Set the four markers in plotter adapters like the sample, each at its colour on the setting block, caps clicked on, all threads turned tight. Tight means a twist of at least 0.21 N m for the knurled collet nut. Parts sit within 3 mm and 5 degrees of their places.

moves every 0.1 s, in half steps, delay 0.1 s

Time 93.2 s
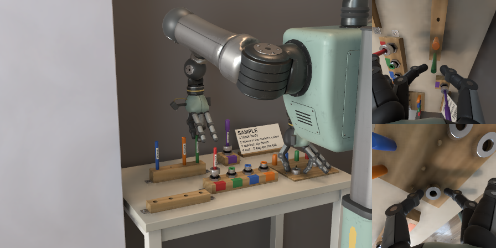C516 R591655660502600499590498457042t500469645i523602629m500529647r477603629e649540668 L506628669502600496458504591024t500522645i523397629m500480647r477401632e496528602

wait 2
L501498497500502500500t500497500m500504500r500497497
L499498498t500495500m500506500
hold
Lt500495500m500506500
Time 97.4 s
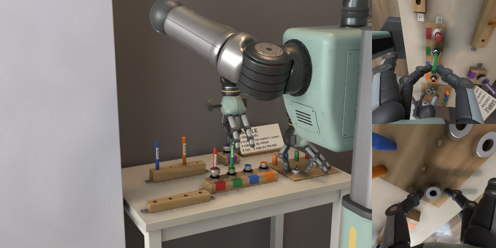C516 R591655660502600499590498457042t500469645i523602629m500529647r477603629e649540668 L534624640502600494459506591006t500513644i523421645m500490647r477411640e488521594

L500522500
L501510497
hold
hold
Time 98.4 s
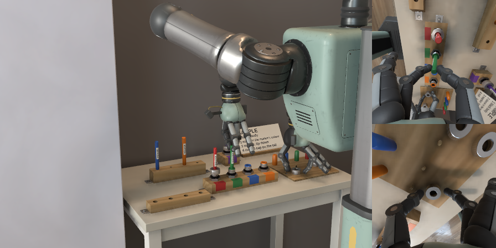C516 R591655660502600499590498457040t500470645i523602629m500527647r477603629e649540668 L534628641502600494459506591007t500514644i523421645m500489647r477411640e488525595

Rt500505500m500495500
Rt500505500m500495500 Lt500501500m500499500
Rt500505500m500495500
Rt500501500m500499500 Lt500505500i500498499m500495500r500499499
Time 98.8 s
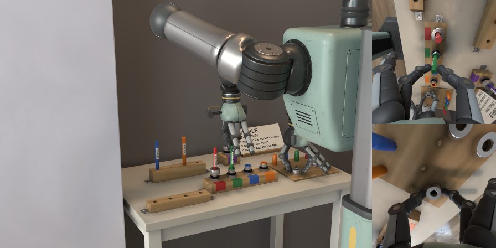C516 R591655660502600499590498457029t500475645i523602629m500522647r477603629e649540668 L534628640502600494460506591010t500515645i523421645m500487647r477411640e488525595

R499498498t500504499i500499501m500493498r500499501 L499496498t500508500i500488493m500491499r500493495
R499490498t500508497i500495504m500487495r500496503 L499484498t500507500i500486492m500493499r500492494
R497476497500502500500t500510497i500494505m500483494r500493506 L496470500500498500500t500504500i500486492r500492494
R484454493500504500500i500494505 L475456503t500501500i500488491r500495496
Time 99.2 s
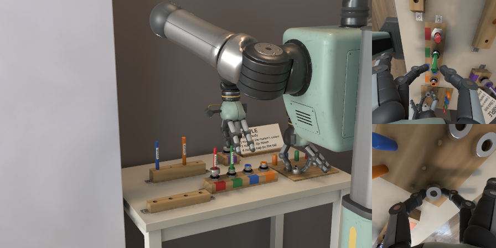C516 R591654660502600499590498457027t500476645i523600632m500521646r477600632e649539668 L534626641502600494459506591023t500522645i523410639m500480646r477405635e488524595

R469438486500508500500t500511497i500494505m500484495r500494505 L449450507i500490492r500493494
R449432479500510500500i500494505r500494505 L421460513i500495496r500496496e481476469
R434432474499510498500i500493505r500494505 L406478517r500496497e480484471
R425436473499510498500 L400488519i500496496
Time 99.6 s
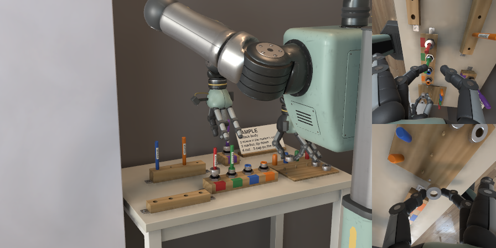C516 R583641657502600499588498452026t500477645i523593637m500520646r477593637e646533667 L521617643502600494459506591025t500522645i523402633m500480646r477400631e484519589

R421442473500510500500 L401494521503500501500i500497497
R418442472501512502500i500497502r500499501 L401496521
R421444468500512500500 L402498519
R421446468500510500500 L402498519i500499499
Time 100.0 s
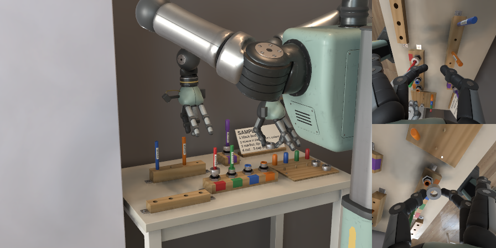C516 R565628651502600499583497444026t500477645i523588640m500521646r477588640e632527664 L498616648503600495459505591025t500522645i523398630m500480646r477398629e480518584

R417446470500510500500e425460461 L402500519
R417448470500512500500e424454452 L414502516
R422450470501510502500e431468454 L432500512
R432456473501508502500 L454498509
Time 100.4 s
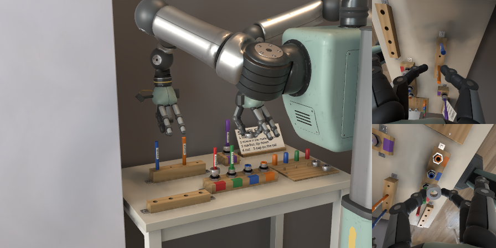C516 R546616644503600498578497438026t500477645i523587641m500521646r477589640e616519655 L478617652503600495459506591025t500522645i523398629m500480646r477398629e479520584

R447462480500508500500e451480461 L472498506501498502500
R462472485500506500500e463478465 L489498504
R475482490501504502500e475484475
R490492495
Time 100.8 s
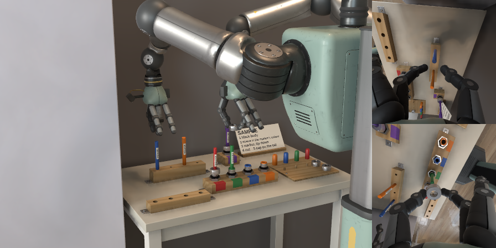C516 R535610640503600498575497434026t500477645i523587641m500521646r477589640e605514647 L472617654502600496458505591025t500522645i523398629m500480646r477398629e480521586

R499496498
hold
hold
L501498497
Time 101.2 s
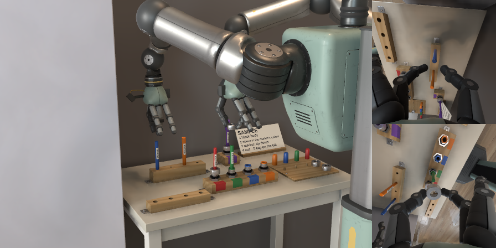C516 R534609640502600498575497433026t500477645i523587641m500521646r477589640e604513645 L472617654502600496458505591025t500522645i523398629m500480646r477398629e480521586

hold
hold
R506498498
hold
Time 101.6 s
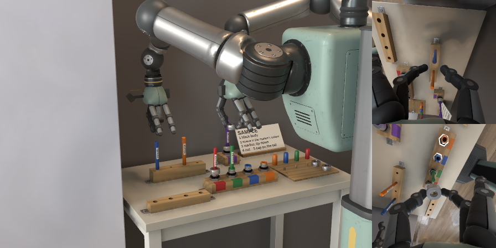C516 R534609640502600498575497433026t500477645i523587641m500521646r477589640e604513645 L472617654502600496458505591025t500522645i523398629m500480646r477398629e480521586

hold
hold
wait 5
R504516499 L504512499
R504534500 L504528499
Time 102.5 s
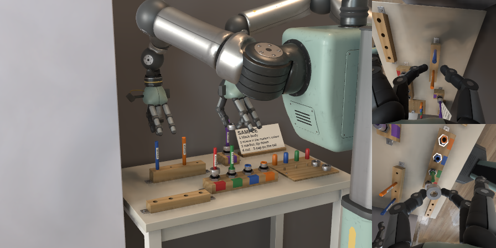C516 R534609640502600499575498433026t500477645i523587641m500521646r477589640e604513646 L472617654502600496458505591025t500522645i523398629m500480646r477398629e480521586

R503552501 L504540499
R503560503 L502540499
R504554500 L504534499
R504544499 L504520499e495528504
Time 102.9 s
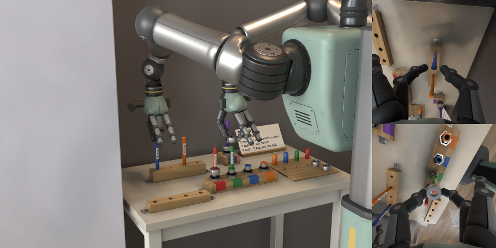C516 R534621640502600498575497433026t500477645i523587641m500521646r477589640e602519647 L472626654502600495458505591025t500522645i523398629m500480646r477398629e479526587

R502546499 L503508497e497520503
R501554497
R502560499
R502558499
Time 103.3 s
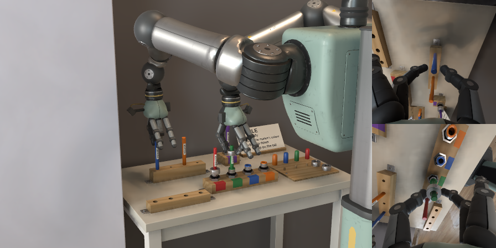C516 R534633640502600498575497433026t500477645i523587641m500521646r477589640e600526649 L472628653502600496458505591025t500522645i523398629m500480646r477398629e478529587

R500546500
R502534499
R504522499
R504516499500508500500
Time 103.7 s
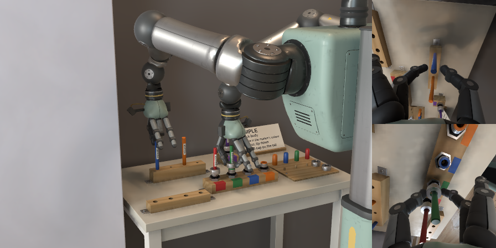C516 R534642640502600498575497433026t500477645i523587641m500521646r477589640e598533649 L472628653502600496458505591025t500522645i523398629m500480646r477398629e478529587

R502508499500544500500
R502502499501584502500e509526512
R504500499501604502500
R506498498500600500500
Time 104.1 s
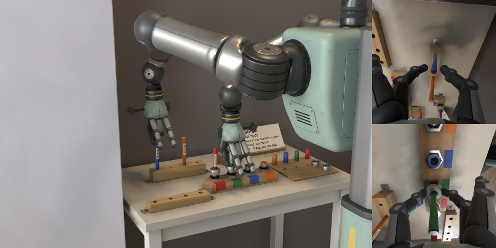C516 R534644640501600498539497408026t500477645i523587641m500521646r477589640e599537651 L472628653502600496458505591025t500522645i523398629m500480646r477398629e478529587

R504498499500562500500
hold
hold
hold
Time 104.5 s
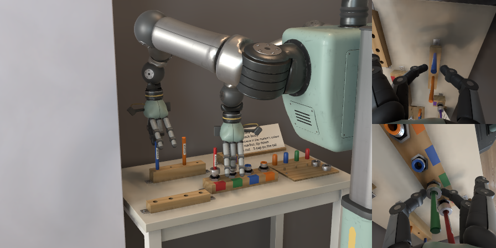C516 R534644640500600497502497400026t500477645i523587641m500521646r477589640e601542653 L472628653502600496458505591025t500522645i523398629m500480646r477398629e478529587

R504498499500500500500
hold
L504498500
hold
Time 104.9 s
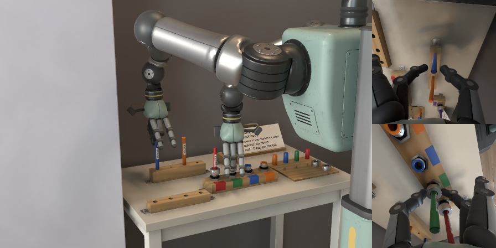C516 R534644640500600497502497400026t500477645i523587641m500521646r477589640e601542653 L472628654502600496458505591025t500522645i523398629m500480646r477398629e478529587

L504496500
L504496499
hold
hold
hold
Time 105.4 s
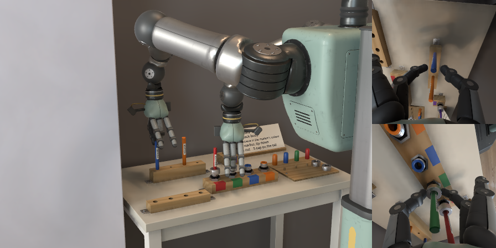C516 R534644640500600497502497400026t500477645i523587641m500521646r477589640e601542653 L472628654502600496458505591025t500522645i523398629m500480646r477398629e479529587

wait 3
Rt500508497m500487496 L502498499500502500500t500499500m500501500
Rt500503499m500495499 Lt500496500m500504500
R502498499500502500500t500499500m500501500 Lt500495500
Lm500504500
Rt500499500 Lt500495500m500504500
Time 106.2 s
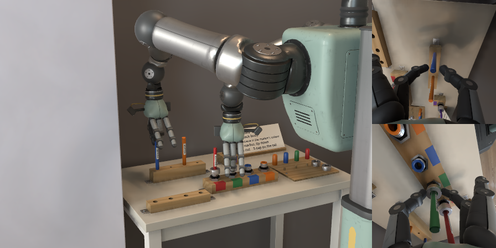C516 R534644640500600497502497400028t500476645i523587641m500522647r477589640e601542653 L472628654502600495459505591020t500520645i523398629m500482646r477398629e479529587

Rt500499500m500501500 Lt500496500m500504500
R504488499t500497500m500502500 Lt500496500m500504500
R506476500500496500500t500493500i500504497m500507500r500504497 L502494499t500496500m500504500
R529468508500486500500t500494500i500508494m500506500r500507495 L504480499t500495500m500505500
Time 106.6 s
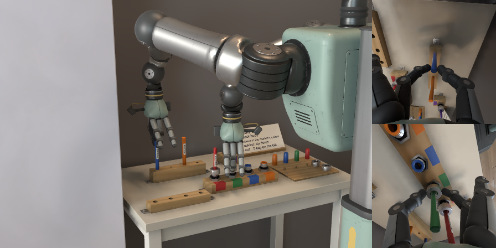C516 R534643640500600497502497400031t500475645i523587641m500524647r477589640e601541653 L472628654502600495459505591011t500515645i523398629m500486646r477398629e479529587

R556466517500476500500t500496500i500509494m500504500r500510492 L504464499t500497499i500501501m500505498r500501501
R578474523500470500500i500510492 L504448499t500494497i500504504m500511495r500505504
R590486527500464500500i500509493e572472532 L508436499t500491495i500506505m500516492r500506505
R593494530500464500500r500504497e575474529 L533438496i500506505r500506505
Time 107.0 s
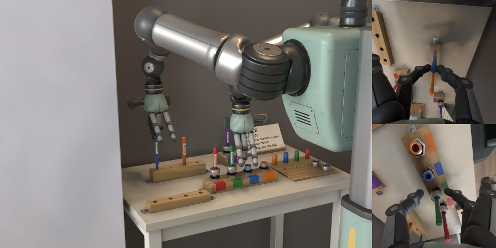C516 R544637644501600498518497402042t500469645i523596635m500529647r477596635e611536658 L472621654502600496459505591008t500514645i523398630m500488647r477399630e479525586

R593496528500466500500r500503497e577482526 L561446491t500490496i500506505m500516493r500506505
R594498528500464500500i500501499r500504497e580484523 L586460490i500506505r500506505
R593500528500464500500i500501499r500504497e577486517 L599478490i500507505r500507505
R591504529499466498500e576488513 L603490490500500500500e521476509
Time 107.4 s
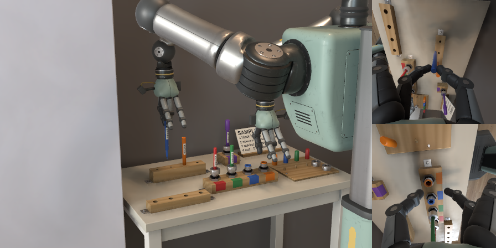C516 R565636650501600498544498410042t500469645i523602630m500529647r477597634e629530664 L484610653502600496459505591007t500513644i523405636m500489646r477406636e480518584

R591504529499466498500r500504496e576490509 L606494491e525474514
R593506528499464498500r500503497e579492506 L607496488i500504503r500504502e525486520
R593506528500464500500e580494501 L607498488i500505503r500504502
R592508527500464500500e578496497 L605500489i500504502r500504502
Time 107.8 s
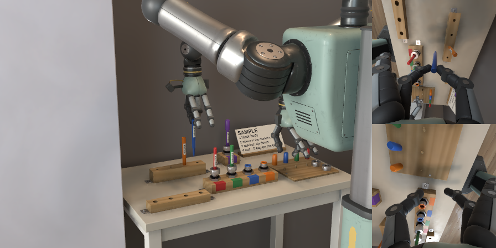C516 R585638657502600498566498425042t500469645i523601630m500529647r477601631e647528666 L507608651502600496459504591007t500513644i523411640m500489646r477412640e484514586

R592510527500464500500e580502495 L605502489i500500499r500505502
R590510527499466498500e586522495 L604502487i500501500r500505502
R588512528499466498500e591538492 L603504488i500504502r500505502
R577514522500470500500e579538489 L591502491i500506503r500504502
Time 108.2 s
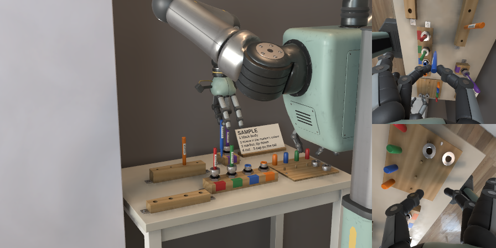C516 R604640663502600499584498446042t500469645i523601630m500529647r477602629e666529665 L530609649502600496459505591007t500513644i523415641m500489646r477418643e491514592

R562514517500474500500e558524488 L574502493e538494526
R541512512499480498500e535518491 L550502491e534486517
R524510508502488499500e520516496 L529500493t500490496i500503501e525488510
R511506500e510512498 L513498495
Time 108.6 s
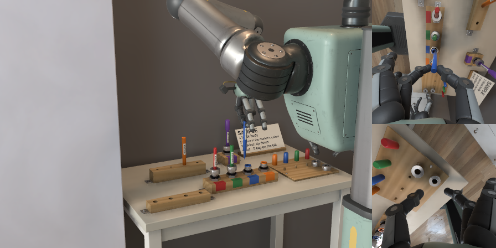C516 R619643668502600498593498463042t500469645i523601630m500529647r477602629e680535662 L547610648502600496459505591007t500513644i523420644m500489646r477422645e499512598

hold
L499500498
R497498499
hold
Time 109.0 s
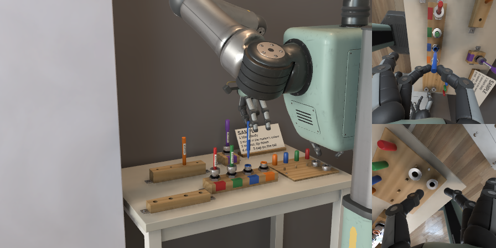C516 R620644668502600499594498465042t500469645i523601630m500529647r477602629e682536662 L549610648502600496459505591007t500513644i523422645m500489646r477422645e501511599

hold
R497498497 L498498494
R495496498 L496498495
hold
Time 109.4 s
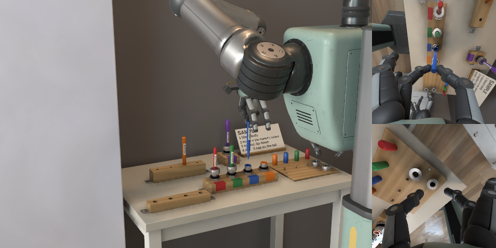C516 R620644668502600499594498465042t500469645i523601630m500529647r477602629e682536662 L548610647502600496459505591007t500513644i523423645m500489646r477422645e501511598

L497500497
hold
hold
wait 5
R499512498 L501514497
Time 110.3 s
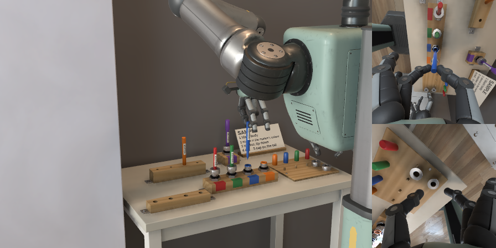C516 R619644669502600499594498465042t500469645i523601630m500529647r477602629e682536662 L548610647502600496459505591007t500513644i523423645m500489646r477422645e500511598

R501528497 L503530497502500499500
R501540497e488532507 L503534497
R499542498499498498500e492540507 L501530497
R499532496e498534505 L499530498
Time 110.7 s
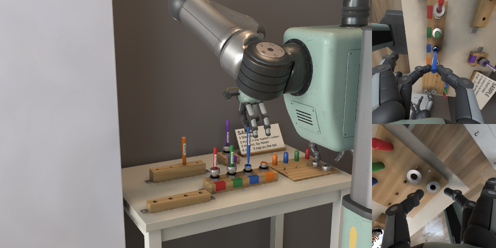C516 R620650669502600499594498465042t500469645i523601630m500529647r477602629e681540663 L549615647502600496459504591007t500513644i523423645m500489646r477422645e500515600

R500522496e497518503 L499530496
L499534496
L499538496
R497498499 L499530498
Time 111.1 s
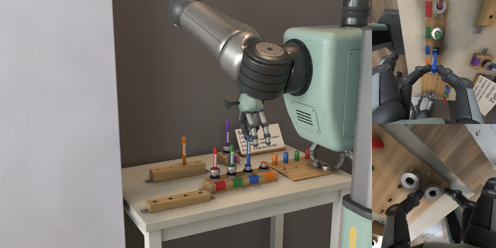C516 R620655668503600499594497466042t500469645i523601630m500529647r477602629e680545663 L549623647502600496459505591007t500513644i523423645m500489646r477422645e500519602

L501522497
L499510498
hold
L499498496
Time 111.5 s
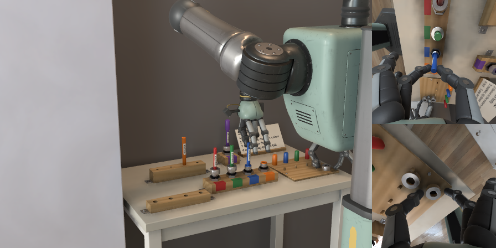C516 R620655669503600499594497466042t500469645i523601630m500529647r477602629e680545663 L549628647502600496459504591007t500513644i523423645m500489646r477422645e500522603

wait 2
Rt500502500m500498500 Lt500492497m500511495
R499498498500502500500t500505500m500495500 L499498498500502500500t500497499m500504499
Rm500495500 Lt500501500m500499500
Rt500505500m500495500
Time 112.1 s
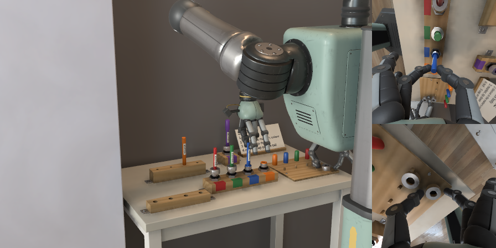C516 R619655669503600499594497465039t500471645i523601630m500527647r477602629e680545663 L549628647502600496459504591008t500514644i523423645m500488646r477422645e500522603

Rt500505500m500495500 Lt500501500
Rt500505500m500495500 Lt500501500m500500499
Rt500505500m500494500 Lt500503500m500497500
R499496496t500503499i500501499m500494498r500499501 L499496496t500507500i500492496m500493500r500492496
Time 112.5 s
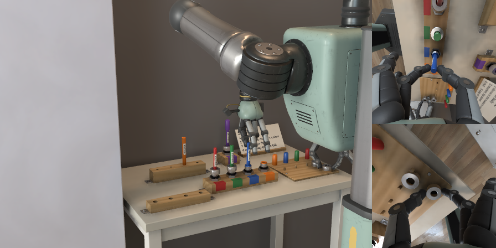C516 R620655669503600499594497465029t500476645i523601630m500522647r477602629e680545663 L549628647502600496460504591011t500515645i523423645m500487646r477422645e500522603

R499488496t500507497i500498502m500488495r500495504 L499484496t500507500i500486492r500485491
R497476497t500510496i500495504m500483493r500494505 L496470500500498500500t500505500i500486492r500484490
R482456492500504500500i500492506r500494505 L478456504i500487492r500484490
R463440487500508500500t500511497i500493506r500494505 L455450511i500490493r500488492
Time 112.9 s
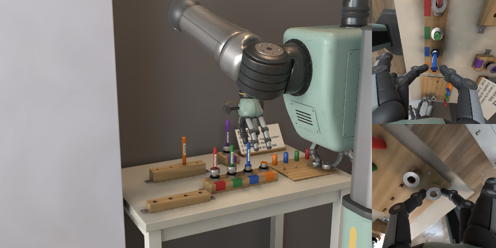C516 R619653668503600499594497465026t500476645i523599632m500520646r477599632e680544663 L548625647502600496459504591023t500521645i523411639m500480646r477411639e500521602

R441434480502510499500i500493505r500493505 L432460518i500491494
R424436476502512499500i500493504r500493505 L416476522i500493495r500497497
R417442474500514500500i500494504r500493504 L411488524
R417448474500514500500i500494504r500493504e419456508 L409492527i500498498r500498498e486494486
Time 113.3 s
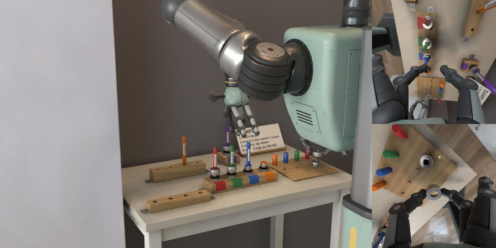C516 R607640665502600499591498458026t500477645i523590639m500520646r477591638e672537665 L535617651502600496459505591025t500522645i523399631m500480646r477399631e495516597

R414450471500512500500i500494503r500493504e411444502 L409494527r500498498
R414450471500512500500i500497502r500493504e416458498 L412498523
R413450469500512500500i500499501r500493503e415460492 L411500524i500497497
R414454473500512500500i500498501e415456486 L415500524501498502500
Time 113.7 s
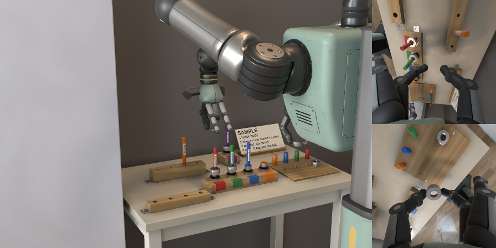C516 R588629659502600499586497449026t500477645i523583643m500520646r477583643e654528666 L515616658503600496459505591025t500522645i523400631m500480646r477401633e491516594

R412454472500512500500i500500499r500497501e414464482 L426500520r500497498
R411454470499512503500i500503498e419476480 L442502516
R411456470499512503500i500500499e421470473 L459502511r500496496e500524511
R416458472500512500500i500497502e420464465 L474498506e497524510
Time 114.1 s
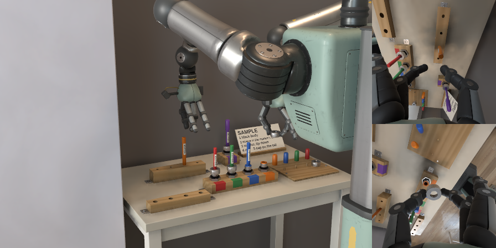C516 R566618652502600498580497440026t500477645i523585642m500520646r477578645e631517660 L497617663502600496458505591025t500522645i523400631m500480646r477400632e490519595

R426462475500510500500e431474467 L487498501
R441468480501508502500i500496502
R458476486501508502500i500499500
R473484491
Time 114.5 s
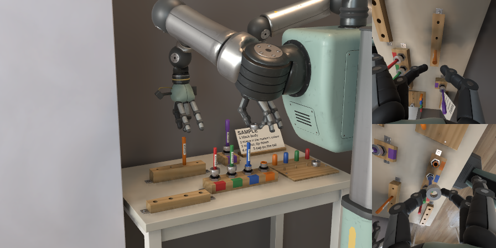C516 R551610647502600498576497435026t500477645i523580645m500520646r477578645e619513654 L494617663502600496458504591025t500522645i523400631m500480646r477398629e490520595

R488492496i500499500
hold
hold
hold
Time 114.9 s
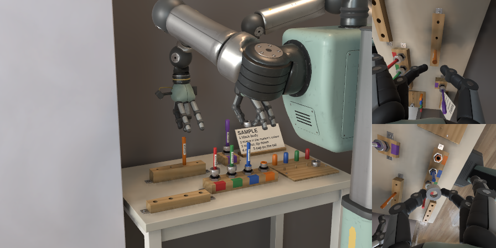C516 R548609647502600498575497434026t500477645i523579645m500520646r477578645e617513653 L494617664502600496458504591025t500522645i523400631m500480646r477398629e490520595

hold
hold
R506500498 L506498500
hold
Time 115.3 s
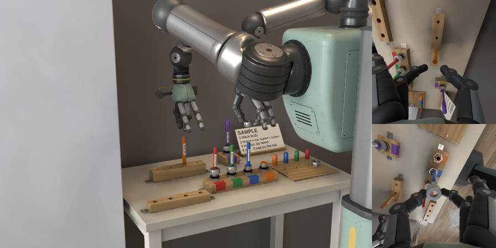C516 R548609647502600498575497434026t500477645i523579645m500520646r477578645e617513653 L494617664502600496458504591025t500522645i523400631m500480646r477398629e490520595

hold
hold
R502498499 L501498497
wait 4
R504516499 L502512499
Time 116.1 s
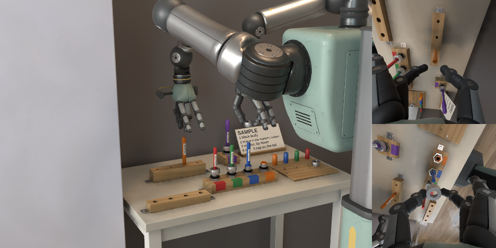C516 R548609647502600498575497434026t500477645i523579645m500520646r477578645e618513654 L495617664502600496458504591025t500522645i523400631m500480646r477398629e490520595

R504534499 L502528499
R504552499497500499500 L502538499
R504560500 L502542499
R504554500 L502534499
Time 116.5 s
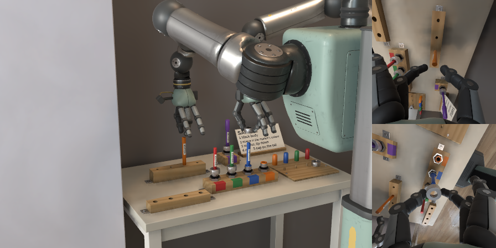C516 R549616647502600497575497434026t500477645i523579645m500520646r477578645e617517655 L495622664502600496458504591025t500522645i523400631m500480646r477398629e490523596

R504546499 L501522497
R501546497 L501508497
R501554497
R499558498
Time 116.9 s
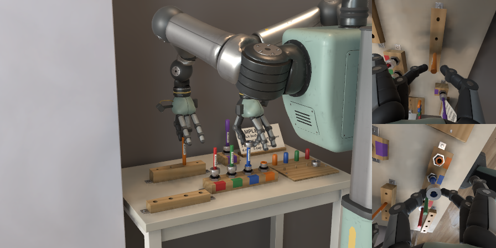C516 R549628647503600497575496434026t500477645i523579645m500520646r477578645e615525657 L494628664502600496458504591025t500522645i523400631m500480646r477398629e489527597

R497558499
R500548500
R502534499
R504522499e490512497
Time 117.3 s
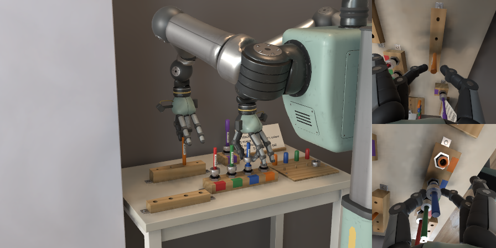C516 R548640647503600497575496434026t500477645i523579645m500520646r477578645e612533657 L494628664502600496458504591025t500522645i523400631m500480646r477398629e489527597

R503516497500508500500
R501508497501546502500
R504502499503586501500
R504498499500602500500
